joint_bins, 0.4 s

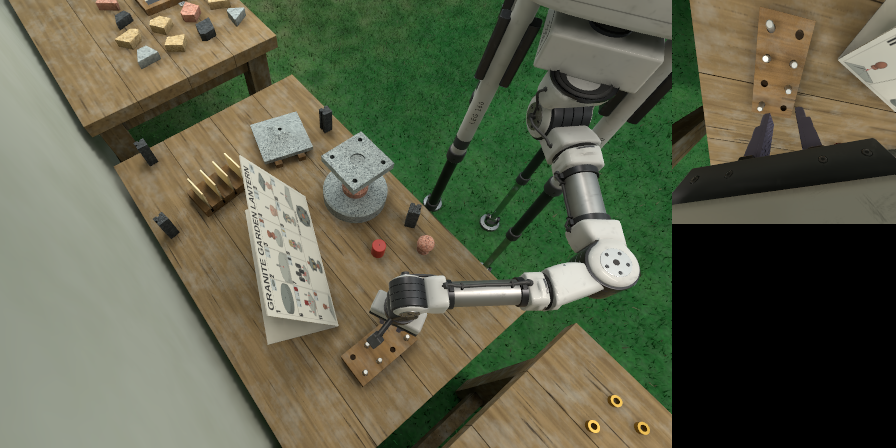R joints -28 87 93 93 -87 -87 -61, 754 -176 130, 0 -1 -100, -8 -100 1, 32. Torso joints 634. Base. Camera 1000 -212 1042, -42 -18 -89, -40 92 0

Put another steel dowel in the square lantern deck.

134 122 137 119 133 137 130 74 124 128 128 128
